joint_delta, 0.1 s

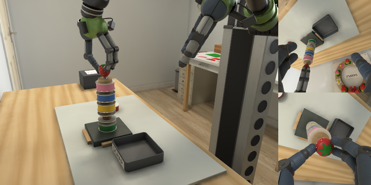R joints -33 50 36 -23 -88 -89, 632 127 233, -17 23 -96, -51 81 29, 26, tips 0 -23 145, 12 20 145, -12 20 146. L joints 25 -3 123 3 -74 -147, 503 352 297, 33 -29 -90, 66 75 0, 103, tips 0 61 146, 12 -59 147, -12 -59 147. Torso joints 835. Base. Camera 808 758 388, -39 -85 -34, -91 42 0

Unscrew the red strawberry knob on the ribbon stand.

R498485531534628161485t500514496i500494499m500492497 L501499501501500499501t500501500i500500500m500500500 B500500500
